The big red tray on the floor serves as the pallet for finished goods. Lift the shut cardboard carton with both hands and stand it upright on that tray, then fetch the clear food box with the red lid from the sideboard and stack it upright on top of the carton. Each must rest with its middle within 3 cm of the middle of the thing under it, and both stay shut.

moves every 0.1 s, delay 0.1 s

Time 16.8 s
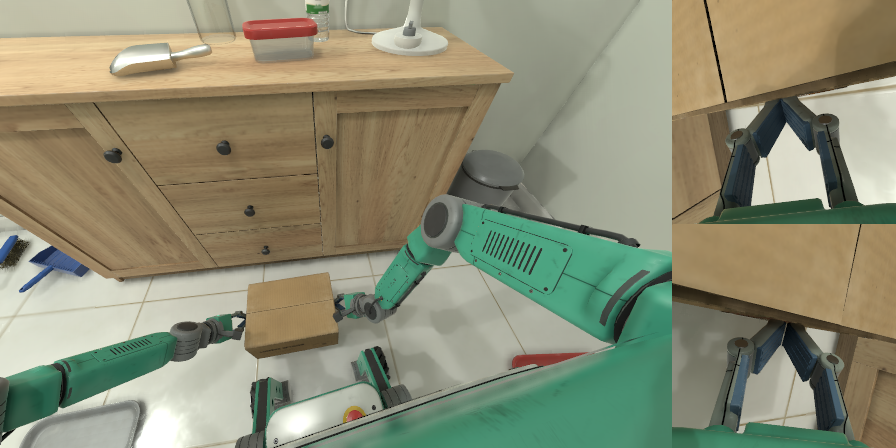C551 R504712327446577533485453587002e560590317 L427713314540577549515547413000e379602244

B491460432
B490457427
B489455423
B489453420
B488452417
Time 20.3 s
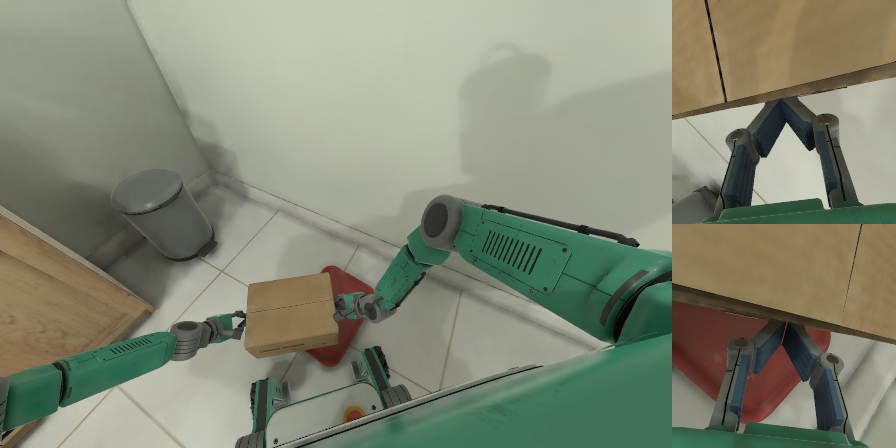C551 R503713327446577533486453587002e558590317 L426712314540577549515547413000e378602244

B517473496
B510484497
hold
hold
R489496498
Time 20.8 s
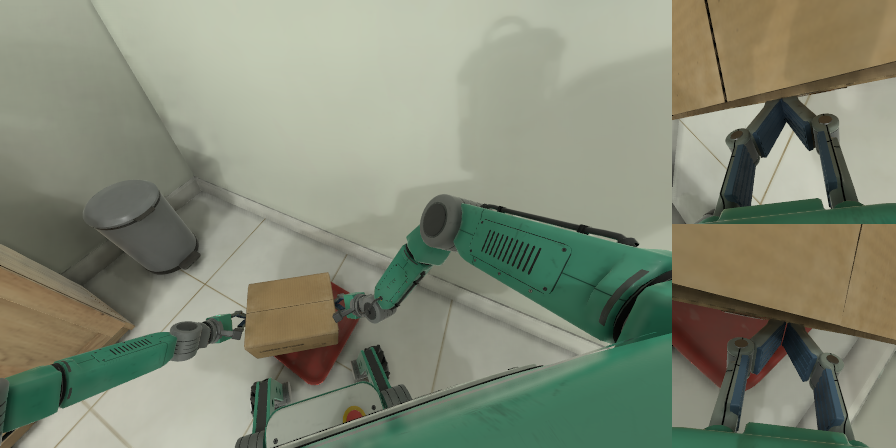C551 R502713326446577533486453587002e557590317 L425712314540578549515547413000e377602243

hold
hold
hold
hold
hold
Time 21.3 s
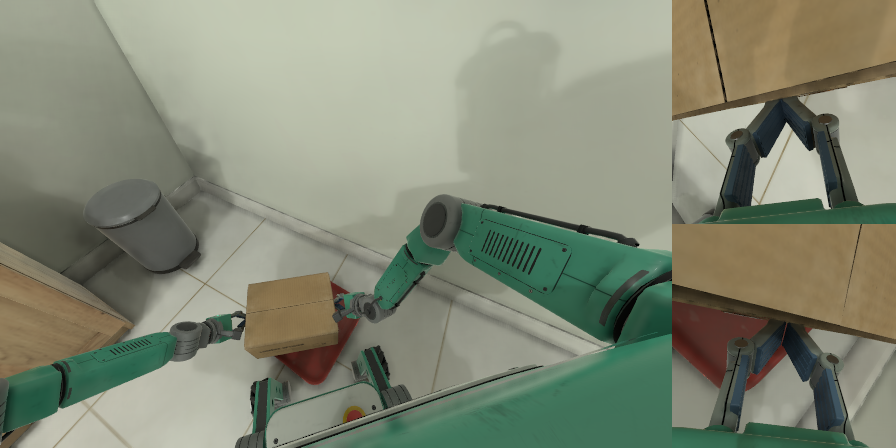C551 R503712327446577533485453587002e558590317 L426713314540577549515548413000e378602244

hold
B499497505
B498491516
B496484529
B494476542
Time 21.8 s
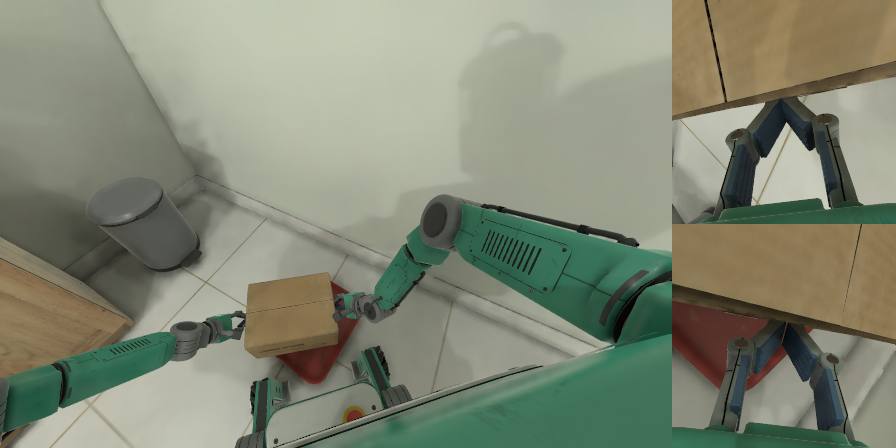C551 R504712327446578533485453587002e559590318 L427713314540577549515548413000e379602244

B493470553
B492464563
B491460570
B491458575
B491457577
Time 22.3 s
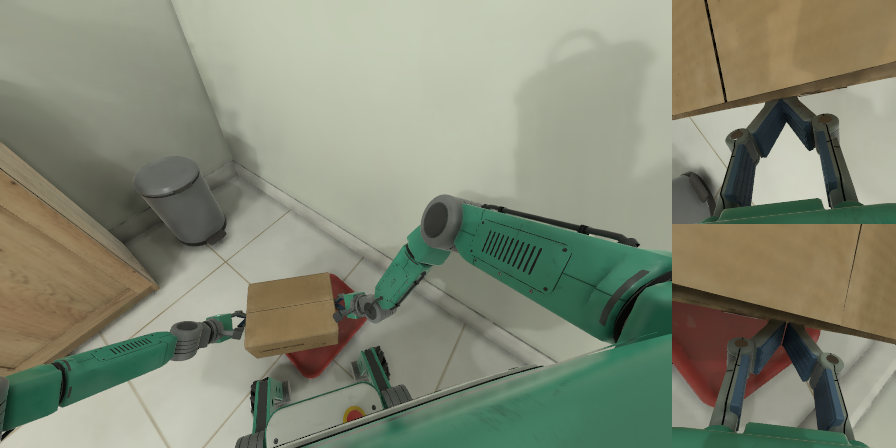C551 R504712327446577533485453587002e559590318 L427713314540577549515548413000e379602244

B491457577
B491459574
B492462569
B493466561
B494471552
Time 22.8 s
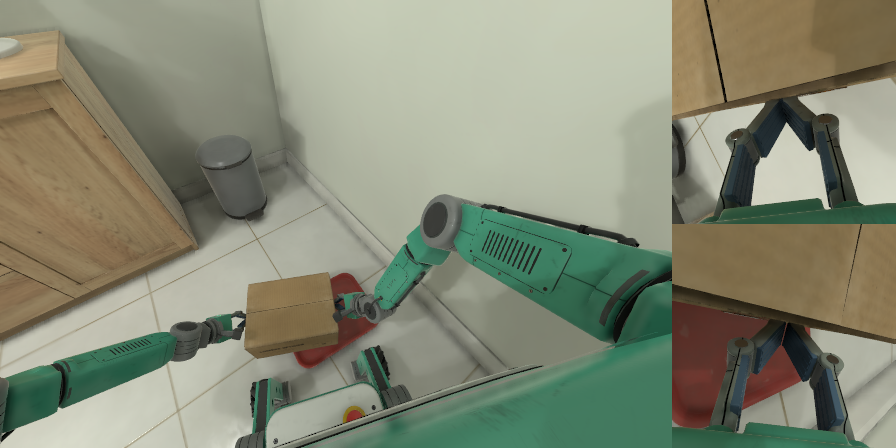C551 R503712327446577533485453587002e558590317 L426712314540577549515548413000e378602244

B494477541
B496484528
B498492514
hold
hold
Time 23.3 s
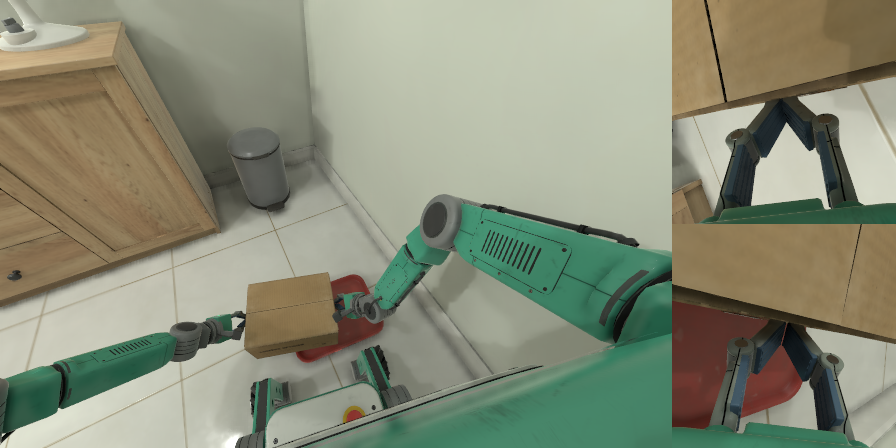C551 R502712327446577533486453587002e557590317 L425712314540577549515548413000e377602243

hold
hold
hold
R493497498 L516497502
R502497504500497502500 L526497502500499498500
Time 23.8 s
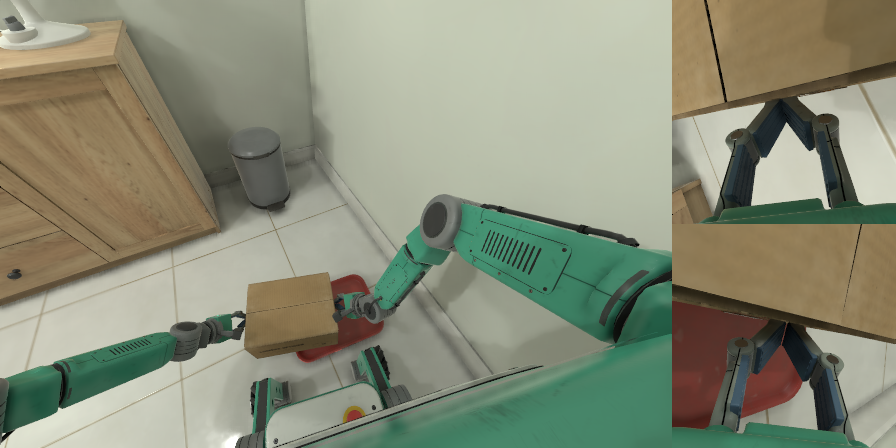C551 R503712327446577533485453587002e558590317 L426713314540577549515548413000e378602244

R513497511500495502500 L537497503500497498500
R522498516500494502500 L546496504500496498500
R527498518500493502500 L549497506501496498500
R530498518500493502500 L551497505501495498500
R531497518500493501500 L550498505500495498500
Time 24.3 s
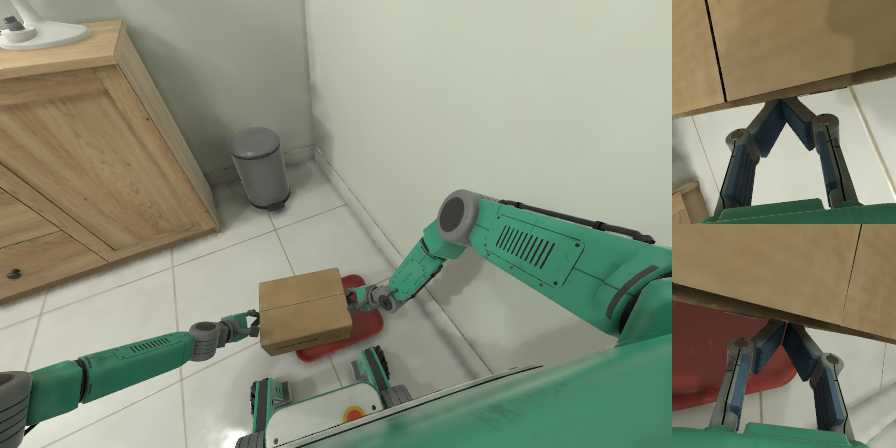C551 R515712333444577529479453586002e568589319 L439712316536577552521548415000e384605246

R531499519500493501500 L549499504500494498500
R530502520500493501500 L547502504500494498500
R526512516500494501500 L540511503500495499500
R520520512500495501500 L530519504501497499500
R510522505 L517521502
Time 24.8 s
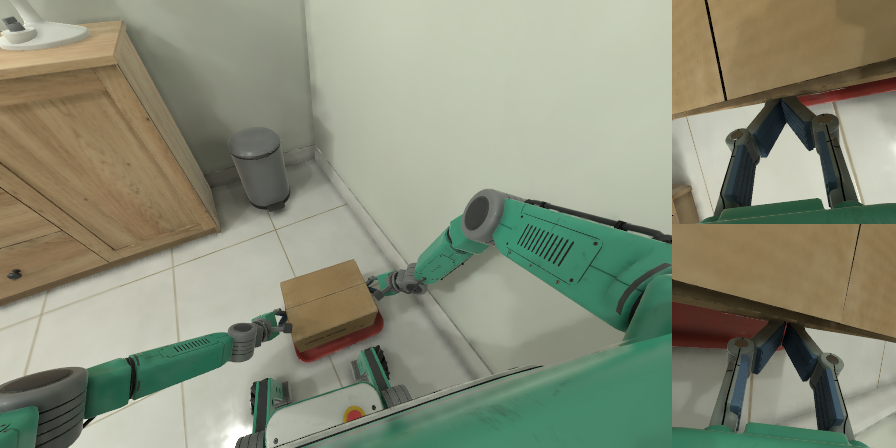C551 R533715344441577523470453583002e578590318 L459715317531577556531547417000e397613249

R501518501 L509518501
R495514498 L506513501500500499500
R493509497 L508509501
R491505496 L509505502
R491503496 L510502502
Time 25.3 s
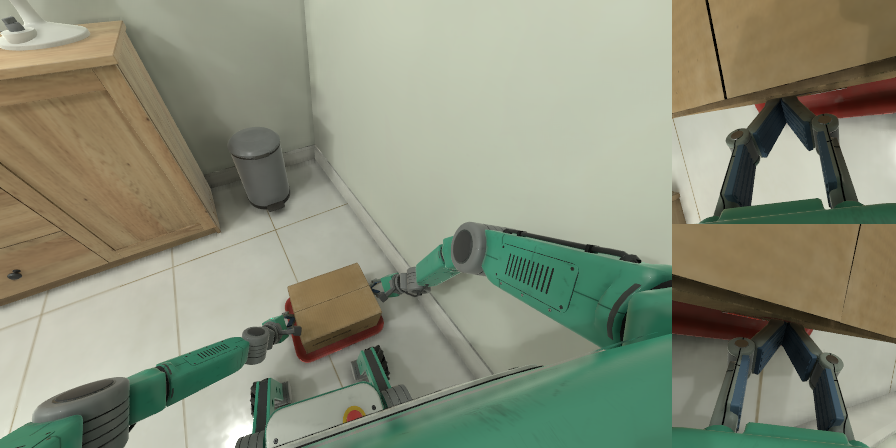C551 R536725345440577521468453582001e574602309 L462726318530577556532548418000e411619246

hold
L510498501
hold
hold
R496495498500499501511 L500492499500501499540
R500490500 L488486497500500499540
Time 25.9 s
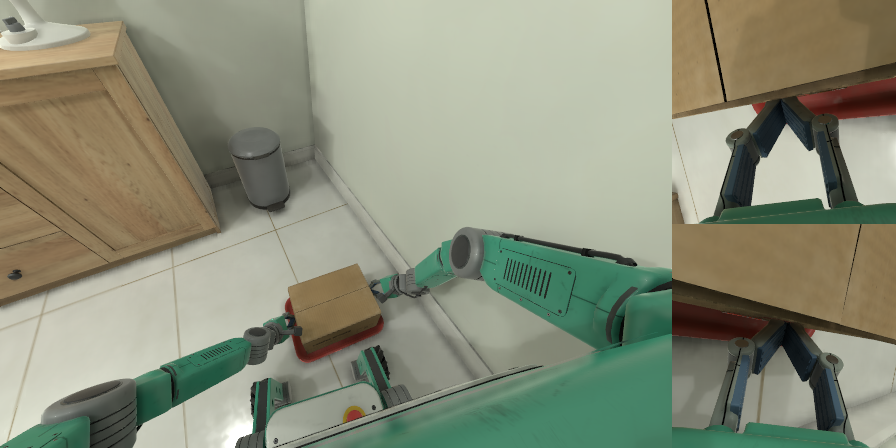C551 R536726346440577522468453582001e574603309 L462726318530577557532548418000e411620246

R504478502 L474476497500499498540
R507468503 L464468496499496497540
R502462501500501501500 L459455498498490494540
R495463497 L460446500496485491540
R487465494501501500500e511469517 L463439503496484490540
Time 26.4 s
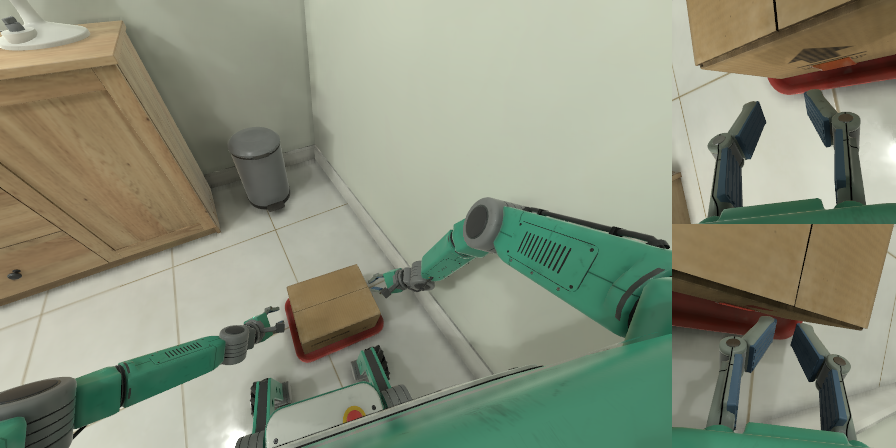C551 R537714346440577522469452582017e581590318 L449712317529576557540545420046e390611245

R481469492501502500500e504474513 L467436505496485490540
R475475489501503500500 L471435506496486491540
R471480488501503500500 L475434506496487492532
R469486487501503500500 L478433506497488493500e468461494
R468490486501503500500 L479431507497489494500e471460493
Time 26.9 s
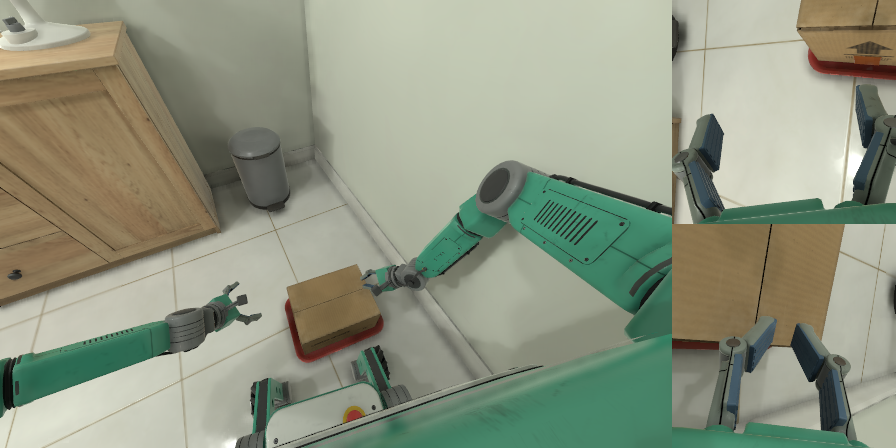C551 R526700342441576526473451583017e582577325 L432680319526576559566530431111e365590242

R468493486502503500500 L481431506497490494500e475460493
R468495487502503500540 L484430507498491494500e478460493
R472498489501502499540 L486430506498491495500e481461493
R478499491501502499540 L487429506498492495500e484462493
R484498493501502500540 L488429505498493495500e487464492
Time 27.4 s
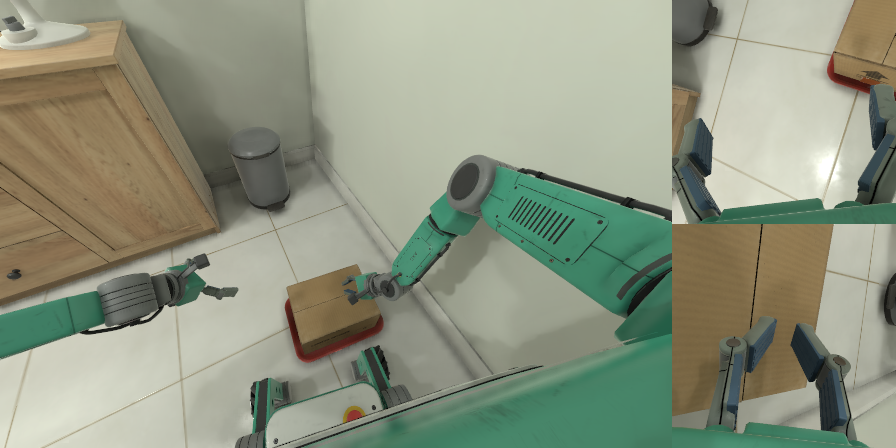C551 R510698335443576530476449583017e568576326 L423644322523577560581519444116e353569237

R489499494500501500540 L490429504498493496500e489466492
R494499497500501501540 L491428504498493496500e491466493
R498499499500500501540 L492429503498493496500e493470493
R501498500500500500540 L493428502498494497500
R501498500500500500529 L494428501498495497500
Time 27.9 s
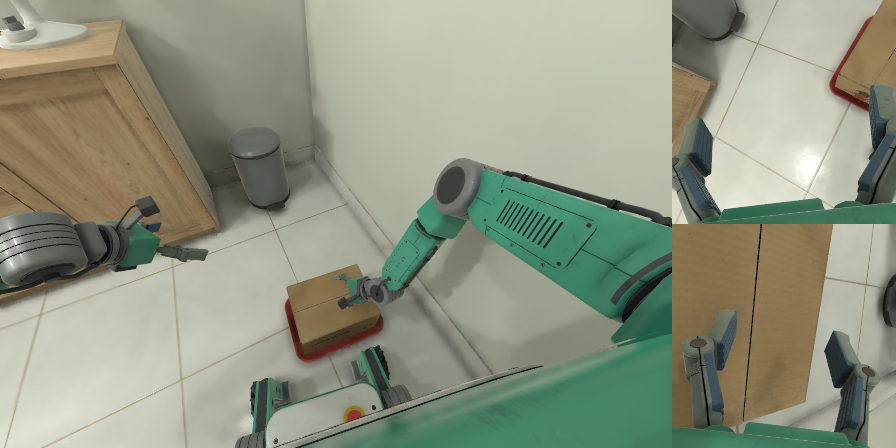C551 R505698333443576532478449583087e563577325 L417607324522577560588510455116e347551232

L496428501499495497500
R500499500 L497429500499495497500
L497428499499495498500e502477503
L497428498499496498500
L499429497499496498500
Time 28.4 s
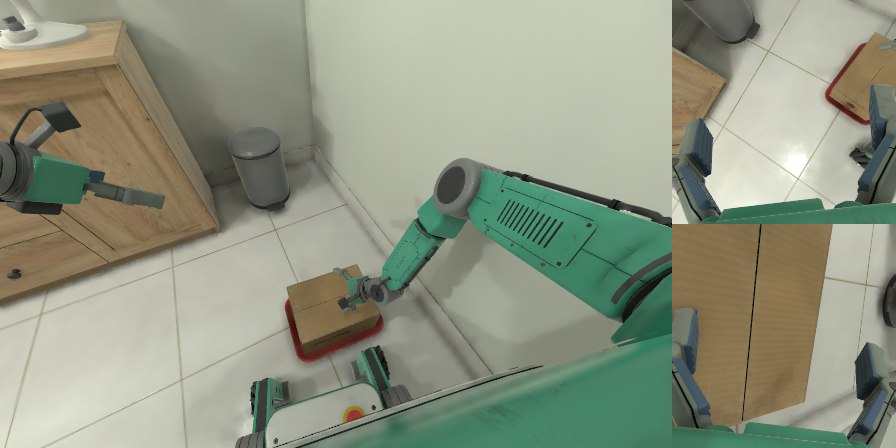C551 R505698333443576532478449583116e563577325 L415566324520577560593504464116e346534231

L500429496499496498500
L501430495499497498500e507474509
L501431494499498499500e508476511
L502439494499498499500
L502450494
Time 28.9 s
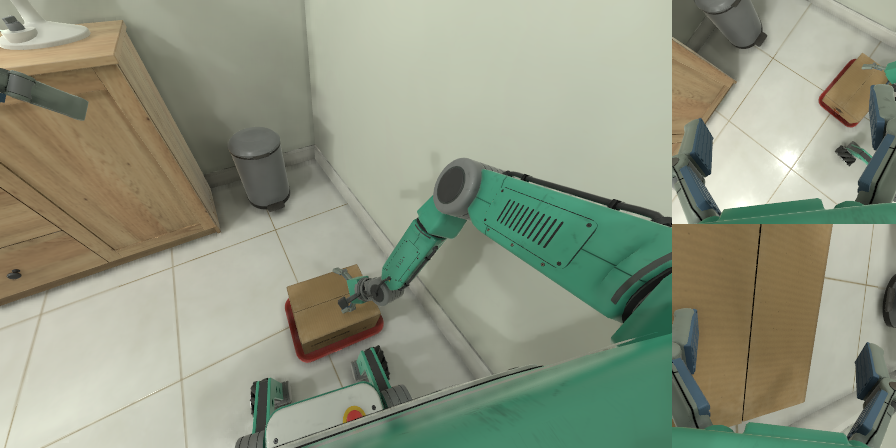C551 R505698333443576532478449583116e563577325 L414533322519578560595501468116e348522234

L502463495
L501474497
L502486499
L501495499
hold
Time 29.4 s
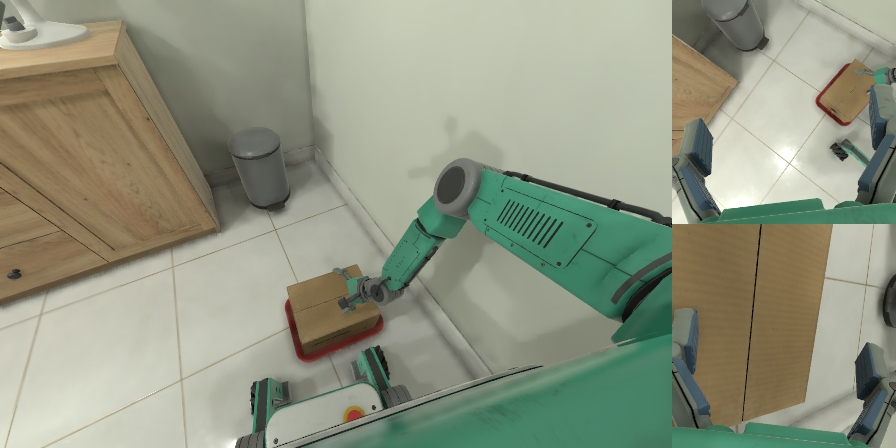C551 R505698333443576532478449583116e563577325 L414516320519578559595500469116e351514236

hold
hold
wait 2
R499498500
hold
hold
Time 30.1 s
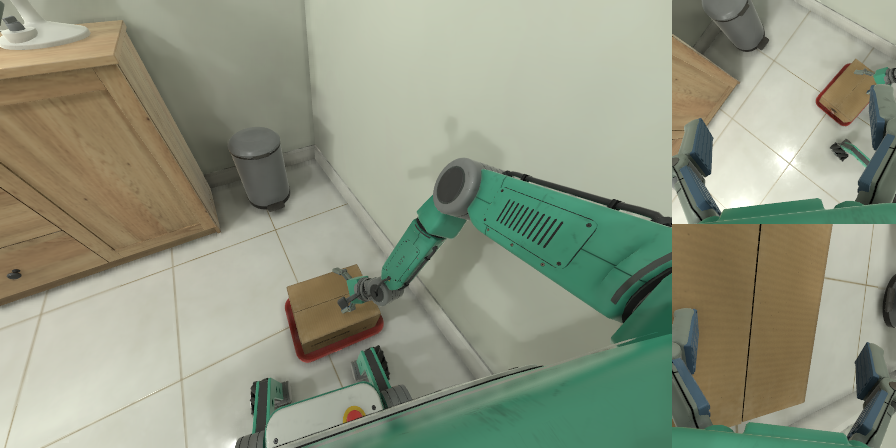C551 R505697333443576532478449583116e563576325 L414516320519578560595500470116e351514236

hold
B499503504
B494512515
B487524531
B480535546
B475544558
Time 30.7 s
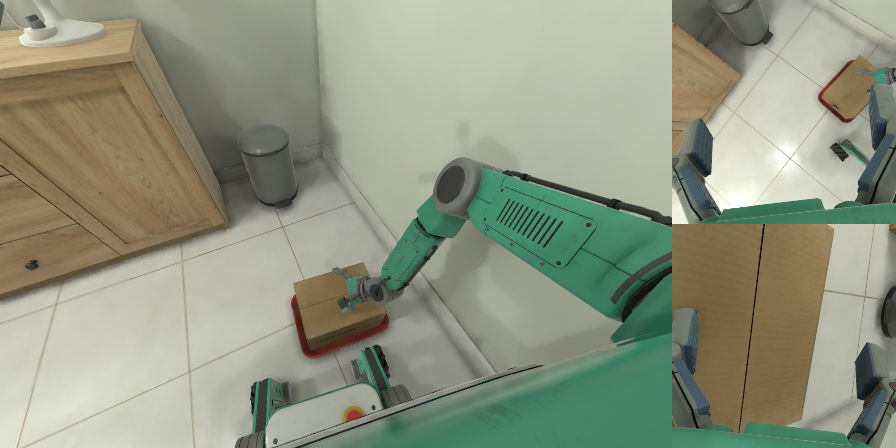C551 R503698332443576531478449583116e560576325 L414516320518578559595501470116e349514235

R499498499 B471550567
B470552571
B470550570
B472546565
B475540557
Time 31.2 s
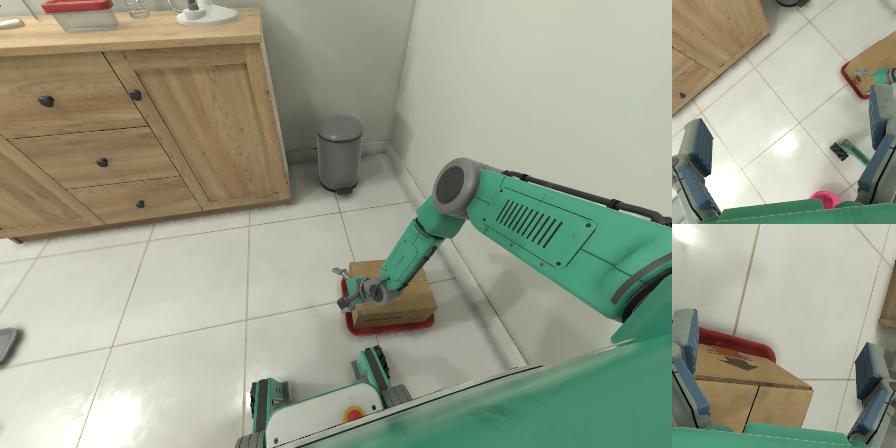C551 R505698333443576532478449583116e559577325 L414516320520578560595499470116e349514230

B481531544
B488521529
B495509513
hold
hold
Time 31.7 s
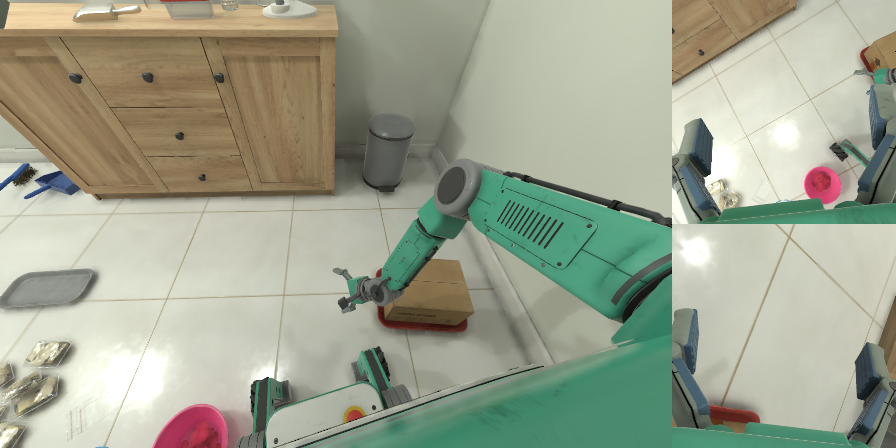C551 R507698334444576532478449583116e565577326 L416516320520578560595500469116e354514238

hold
hold
hold
hold
hold
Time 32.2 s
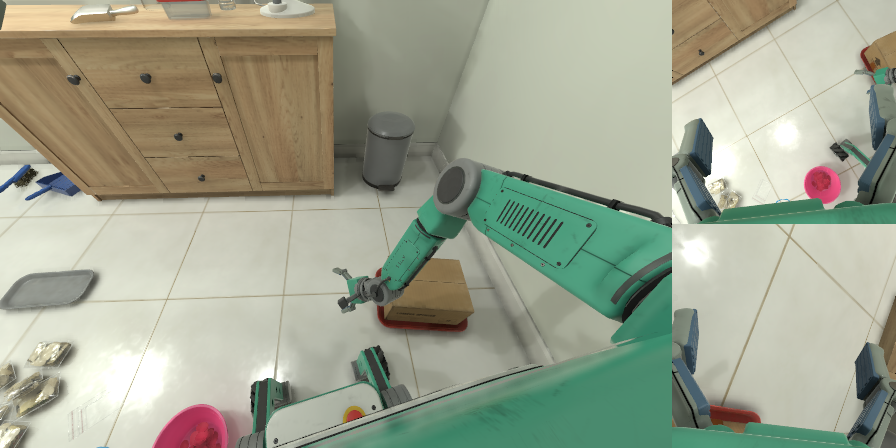C551 R505698333443576532478449583116e563577325 L414516320519578560595500470116e351514236

hold
hold
B502500500
B507500501
B514501501
B523501502
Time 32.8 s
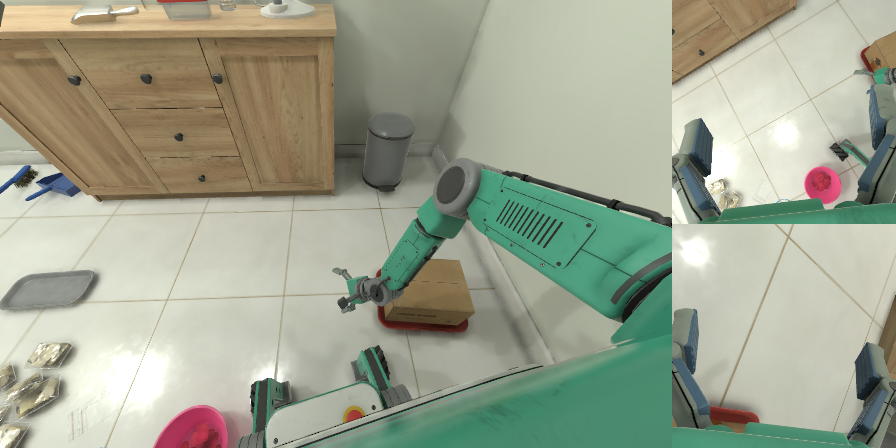C551 R505698333443576532478449583116e562577327 L414516320519578560595500470116e351514237

B530501502
B538501503
B544501504
B550502505
B556502505
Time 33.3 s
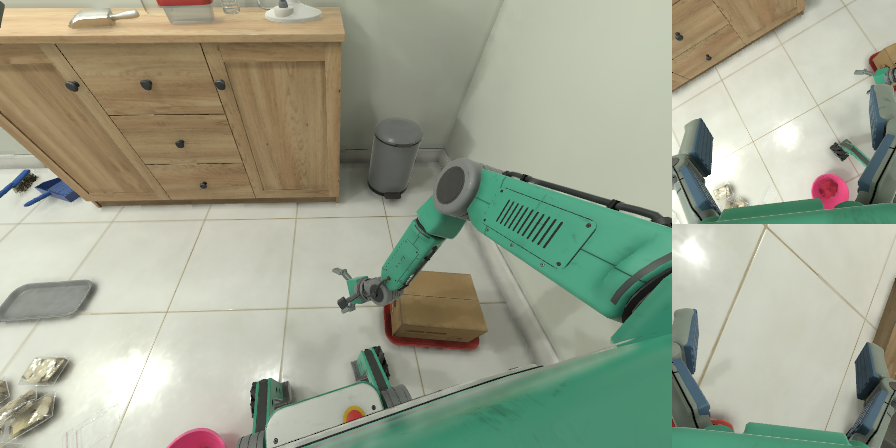C551 R505698333443576532478449583116e562577326 L414516320519578560595500470116e351514236

B561502505
B565502505
B568503505
B571503506
B573503506
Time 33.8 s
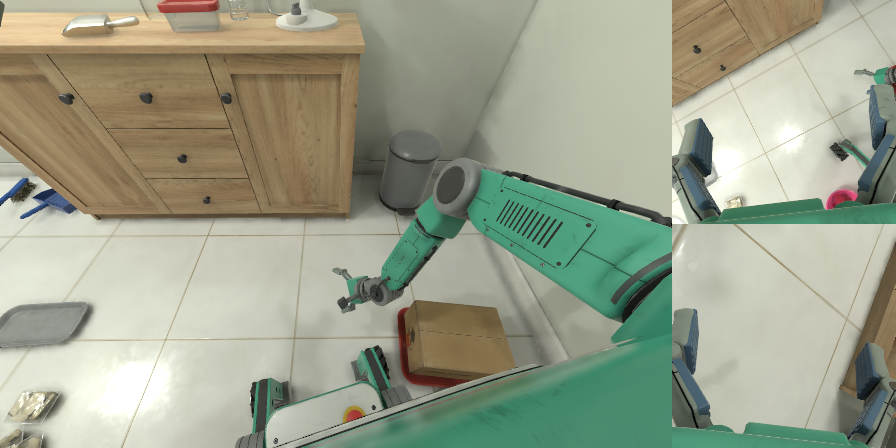C551 R505698333443576532478449583116e562577325 L414516320519578560595500470116e351514236

B573502506
B573502506
B573503506
B571503506
B568503505
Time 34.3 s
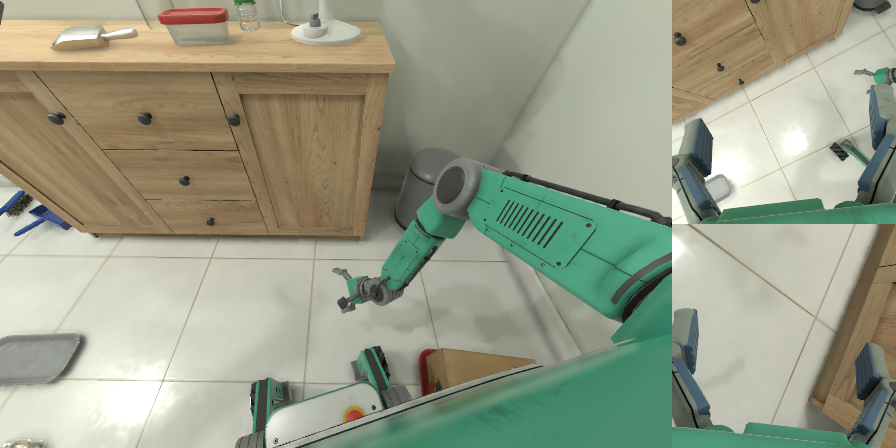C551 R505698333443576532478449583116e562577325 L414516320519578560595500470116e351514236

B565502505
B561502505
B556502505
B550502504
B544502504
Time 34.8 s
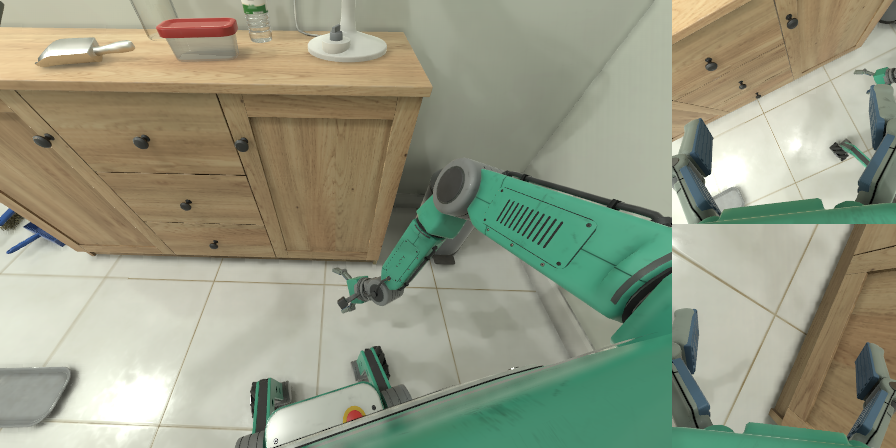C551 R505698333443576532478449583116e563576325 L414516320519578559595500470116e351514235

B537501503
B530501502
B523501502
B516500501
hold
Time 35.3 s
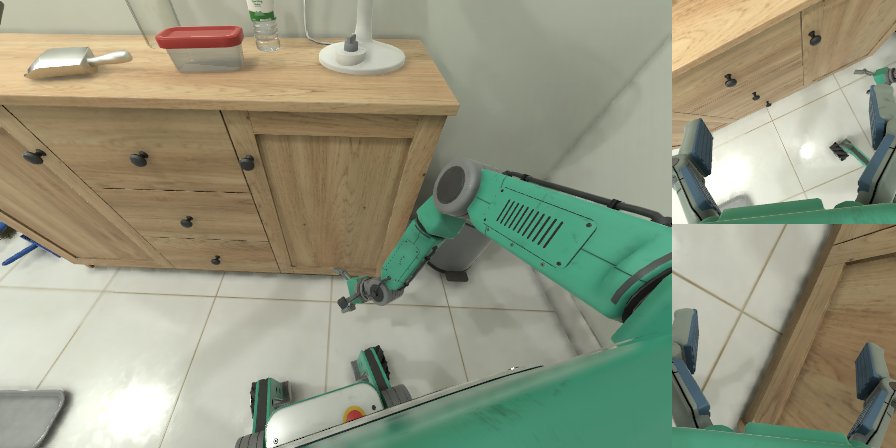C551 R505698333443576532478449583116e563576325 L414516320519578559595500470116e351514235

hold
hold
hold
hold
hold
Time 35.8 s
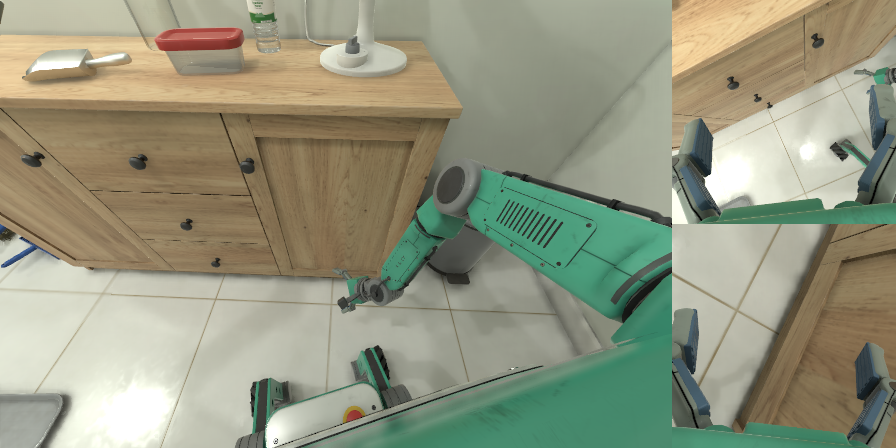C551 R505698333443576532478449583116e563577325 L414516320519578560595500470116e351514236

hold
B500502497
B500508490
B499517481
B499525472
B499533463
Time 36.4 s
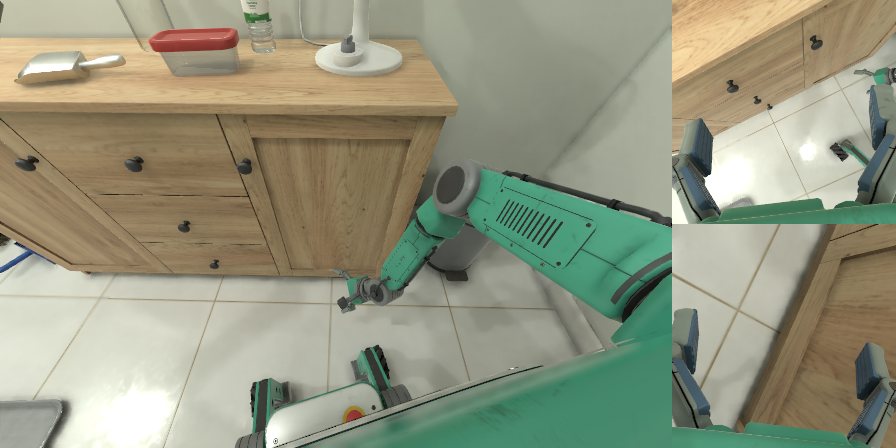C551 R504698333443576532478449583116e561577325 L414516320519578559595500470116e350514235

B500540454
B500546446
B500551440
B500556434
B501561428
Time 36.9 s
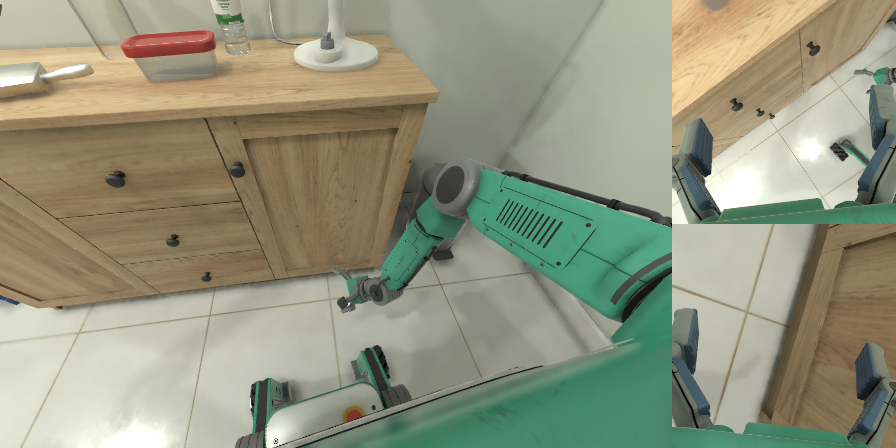C551 R504698333443576532478449583116e561576325 L414516320519578559595500470116e350515235

B502565423
B502568420
B502570418
B501571417
B501571417
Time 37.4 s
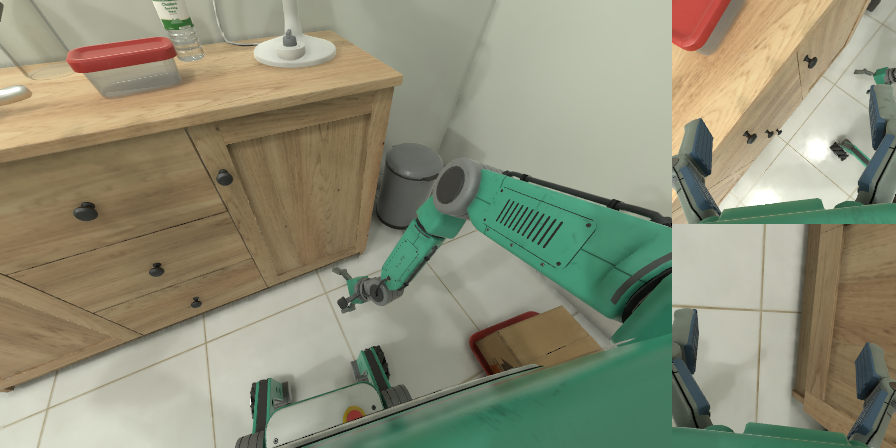C551 R504698333443576532478449583116e562577325 L414516320519578559595500470116e351515236

B502570417
B502569419
B502567422
B501563426
B501558431
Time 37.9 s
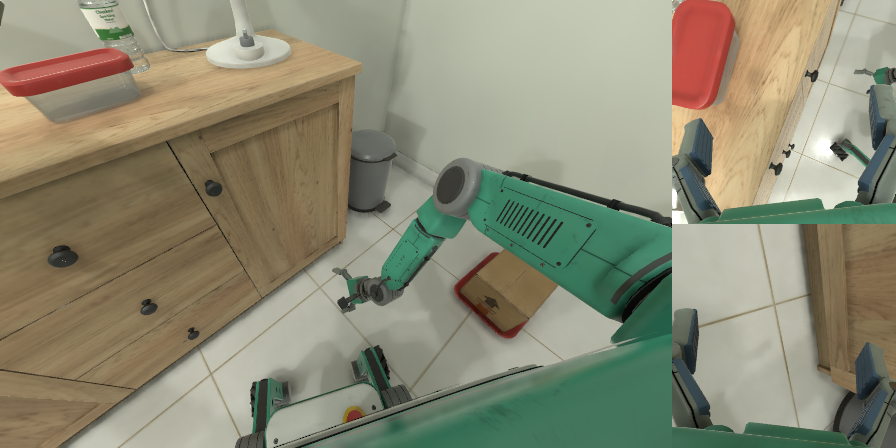C551 R505698333443576532478449583116e563577325 L414516320519578559595500470116e351514236

B500553437
B500548443
B500542451
B500535459
B499528467
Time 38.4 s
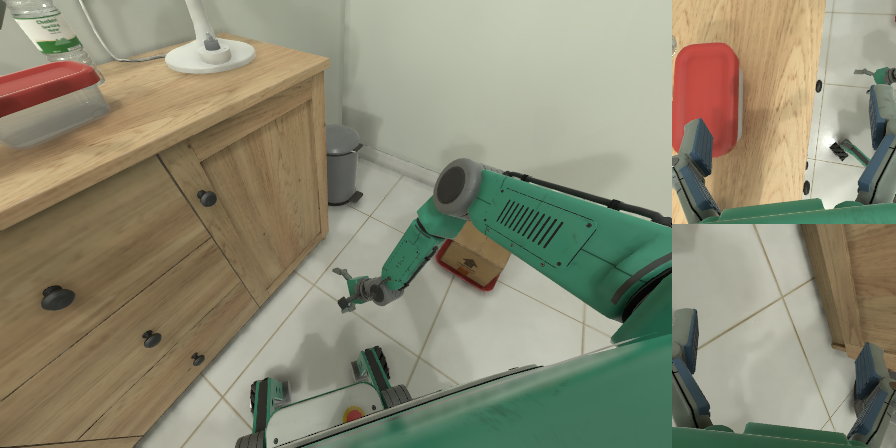C551 R506698333443576532478449583116e564577326 L415516320519578559595500470116e352514236

B499521476
B499513486
B500505494
hold
hold
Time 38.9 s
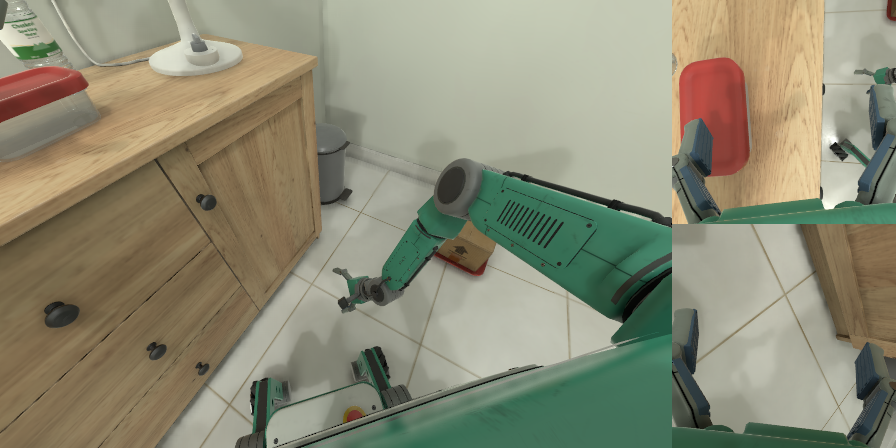C551 R506698333443576532478449583116e564577326 L415516320519578560595500470116e353514237

hold
hold
hold
hold
hold
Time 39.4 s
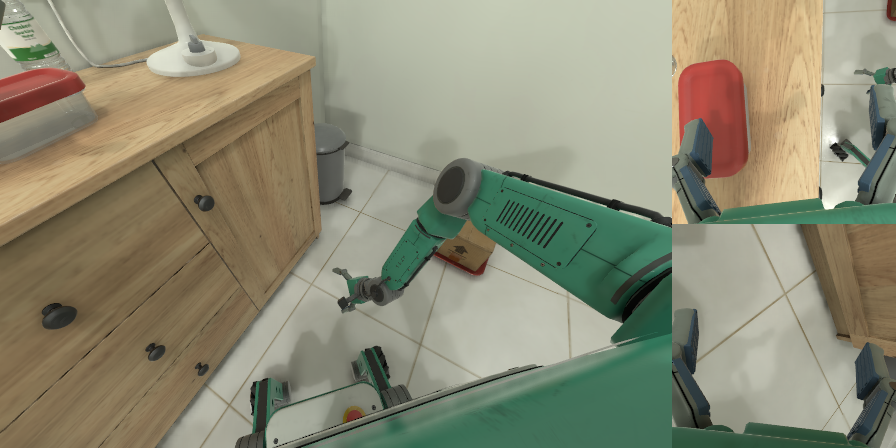C551 R505698333443576532478449583116e563577325 L414516320519578560595500470116e351514236

hold
L489502499500501500500
L475505500500502500500
L464509500500502500500
L461511502500502501500
